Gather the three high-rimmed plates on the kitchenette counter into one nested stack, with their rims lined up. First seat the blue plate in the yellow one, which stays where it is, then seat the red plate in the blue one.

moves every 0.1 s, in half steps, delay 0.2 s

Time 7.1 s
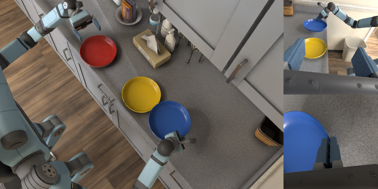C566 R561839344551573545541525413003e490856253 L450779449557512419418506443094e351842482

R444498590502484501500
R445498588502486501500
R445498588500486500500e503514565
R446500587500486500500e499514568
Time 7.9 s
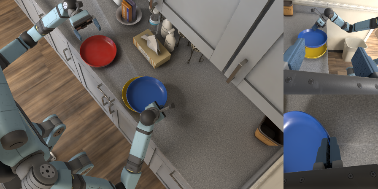C566 R537840383541573555559524423003e492861279 L450779450557512419418506443094e351842482

R494516506
hold
R498498499
hold
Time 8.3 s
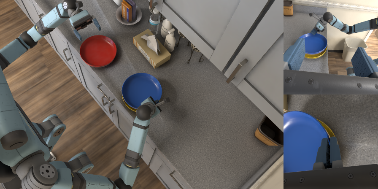C566 R535844388540573556561524425003e491862280 L450779450557512419418506443094e351842482

R500500500
R500510500
R499522502501500503500
R499524502
R499520502
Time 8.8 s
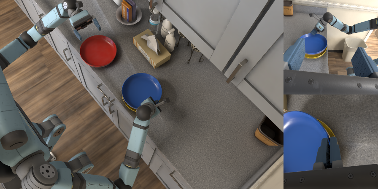C566 R534845388540573556561524425003e490863280 L450779449557512419418506443094e351842482

R498516499
R498512499
R500506500
hold
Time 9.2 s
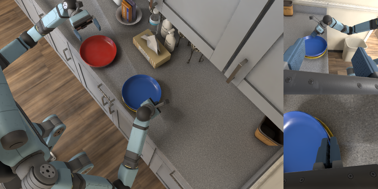C566 R534850388539573556561524425003e489864279 L450779450557512419418506443094e351842482

hold
R500500500500500500520
hold
hold
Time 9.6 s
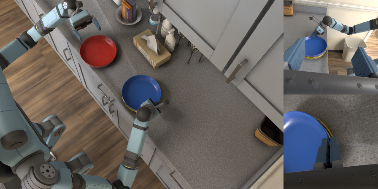C566 R534851388539574555561524425003e489864279 L450779449557512419418506443094e351842482

hold
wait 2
R498488495 L498510499504496502500
R496472486500500500509 L496522498506490506493
R494450474 L493538496510484510500
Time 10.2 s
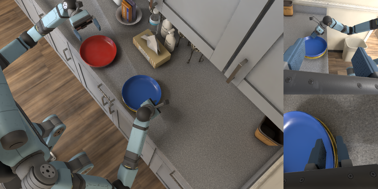C566 R534851388539574556561525425023e489864278 L450779449558512419418506443094e350842482

R494436460500498500522 L489552494516478513487
R500436438e513482464 L488562493519474515500
R505444423500500500515 L488564493519474515495
R509450416 L488564493518474517500
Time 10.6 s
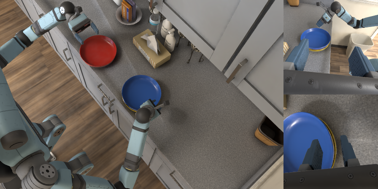C566 R533841382539573556562525425045e491861276 L449787449565523428425506434081e343842484

R509454413500500500515 L487564495518474517494
R509454413 L487564495519474515500
R509452413500500500514 L487564495519474515494
R509454416 L487562495518472517500
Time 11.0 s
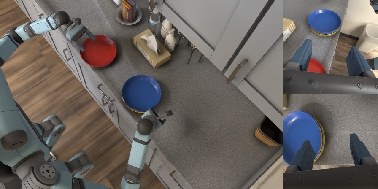C566 R535829364539573556562525425075e493857263 L446801447574540447439508421070e331841487

R508458422499500502504e494478449 L487560495518474517495e488508498
R506472447 L489556496517478514500e524578456
R505484471 L490552497516480513500e549622422
R504492484 L491554500513478514493e546612416
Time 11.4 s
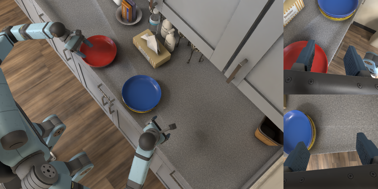C566 R537818344538573556562525425093e492850248 L443817446577557472457515411059e328847484

R500496491 L489560499515476515500e533590422
R499498497 L492570498517476514493e520574431
L502580501516480513500e505556446
L509576505510484510497e497544455
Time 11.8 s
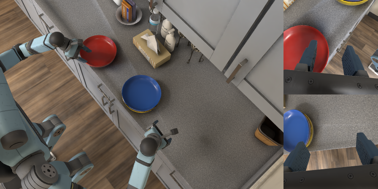C566 R537816341538573556562525425093e492849246 L440830446574567492471521407045e335868467

L513556505e502540455
L511534504502498501500e506532460
Le505516478
L502504501
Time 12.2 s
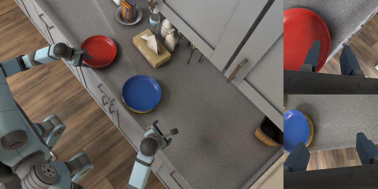C566 R537816341538573556562525425093e492849246 L442844446570571503478525406042e335877458

hold
hold
L504508502500500500497e504506489
L508518502500500500492e504516475
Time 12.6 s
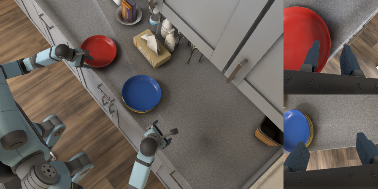C566 R537816341538573556562525425093e492849246 L443845447570571503478526406042e335877457

L511528504e507526463
L515536506500500500494e508530452
L515534506e512530449
L513526505500500500496e513526450
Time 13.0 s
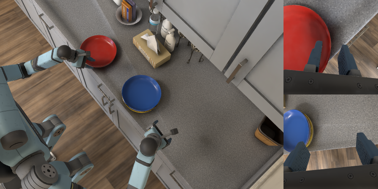C566 R537816341538573556562525425093e492849246 L445851448570571503478526406028e336883449

L509522505e511520458
L508518502e507514470
L504510502e504508484
hold
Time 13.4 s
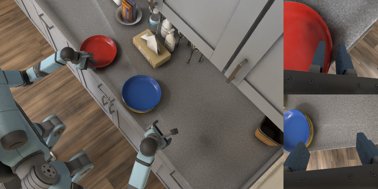C566 R537816341538573556562525425093e492849246 L448856449570571503478525406024e339887440

hold
L500500500502500501476
hold
L500500500500500500500
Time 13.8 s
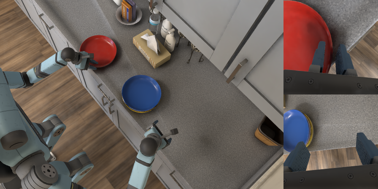C566 R537816341538573556562525425093e492849246 L448856449570571503478526406024e339888439

hold
hold
hold
L500484500e518502485
L500466500e537504474
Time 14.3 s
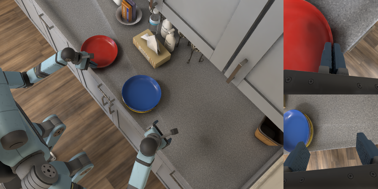C566 R537816341538573556562525425093e492849246 L448856449570571503478525406004e339888439

L501442498e548492492
L503424495e551478514
L513418484503502499500e562468520
L527426467501506498500e568468512
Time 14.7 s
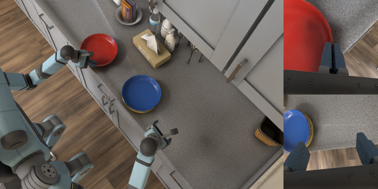C566 R537816341538573556562525425093e492849246 L448847448570572503478525406004e349886438

L545450447500510500500e565474497
L556474430500512500500e560480482
L563490423501514498500e553486474
L565496419501514498500e550488471
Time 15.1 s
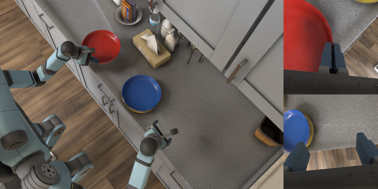C566 R537816341538573556561525425093e492849246 L455834439570572499473525407004e364880437

L565500419503514499500e550486468
L565500419501514498500e548484467
L564500421500514500500e546482466
L564498421500514500500e547480464
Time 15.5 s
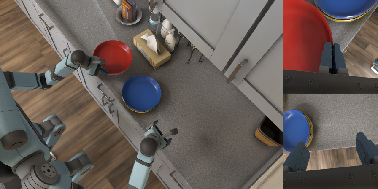C566 R537816341538574556561525425093e492849246 L470833422569572491463525410004e375876430

L565498419501514498500e547478464
L564500421501512498500e545478463
L564498421501512498500e544474469
L563500423501514498500e543468480
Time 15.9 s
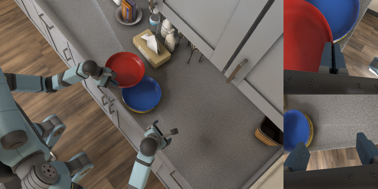C566 R537816341538574556561525425093e492849246 L485833404568572483454524415004e386871422

L557506429501512498500e537472479
L550514438500510500500e528480474
L534520459
L515522481499504497500
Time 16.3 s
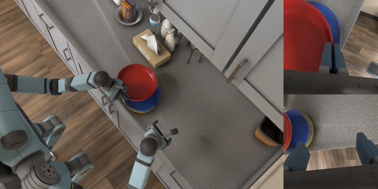C566 R537816341538574556561525425093e492849246 L498835387566572477446524420004e394865416

L505516496
L502506501501500498500
hold
hold
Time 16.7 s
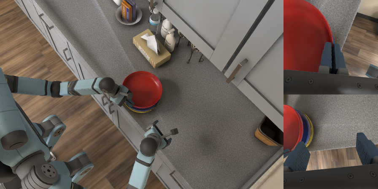C566 R537816341538573556561525425093e492849246 L501838383565571474443523421004e394866414

L497510501503500499500
L496522503
L497524501
L500520500502500496500
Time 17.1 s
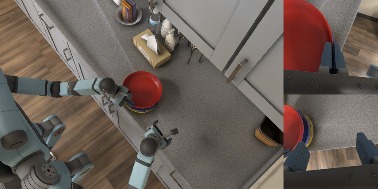C566 R537816341538573556562525425093e492849246 L501840383565572475444524421004e393867414

L500516500
L499512502
hold
hold
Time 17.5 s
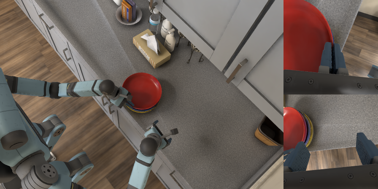C566 R537816341538573556561525425093e492849246 L501845383566571475444525421004e391869414

hold
hold
L500500500500500500520
hold
hold
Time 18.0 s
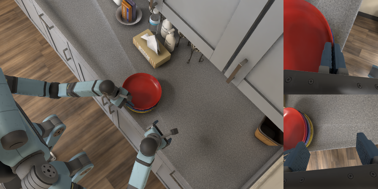C566 R537816341538573556562525425093e492849246 L501845383566571475444524421004e391869414

hold
hold
hold
L498498499
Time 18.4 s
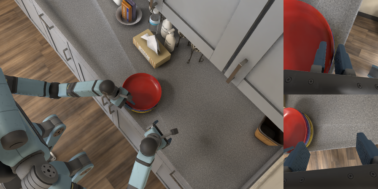C566 R537816341538573556562525425093e492849246 L501845383566571475444525421024e391869414

L494486499
L486470501500500500511e504492509
L470450509e505490516
L457438520500500500518e502492522
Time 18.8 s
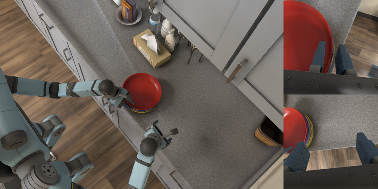C566 R537816341538573556562525425093e492849246 L500842383566571475444525421035e391868415

L444446540e491500529
L435460560500500500518e476508539
L429468571e472510544
L428470573499500502517e471508545
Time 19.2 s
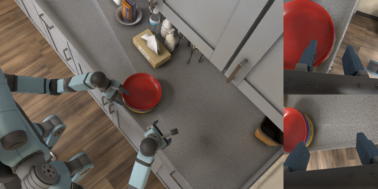C566 R537816341538573556562525425093e492849246 L488830392566571476444525421071e389868421

L432472570
L437474566502500501506
L453480549
L471488532
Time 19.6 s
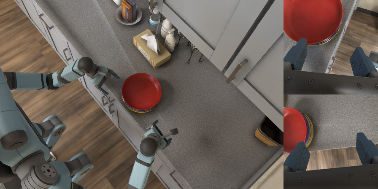C566 R537816341538573556562525425093e492849246 L472823407566571476444525421094e383870431

L487496516499500502500
hold
L500500500
hold
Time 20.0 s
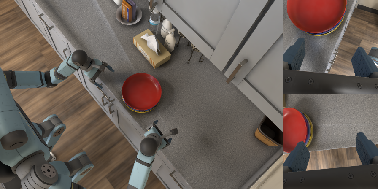C566 R537816341538573556562525425093e492849246 L468822411566571476444525421094e381870433

hold
hold
hold
hold
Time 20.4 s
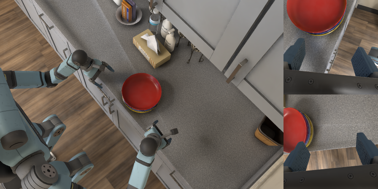C566 R537816341538573556562525425093e492849246 L468822411566571476444525421094e381870433

hold
hold
hold
hold
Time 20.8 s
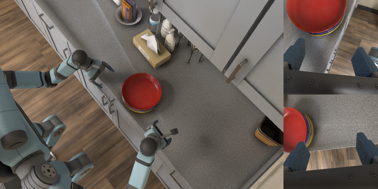C566 R537816341538573556562525425093e492849246 L468822411566571476444525421094e381870433

done
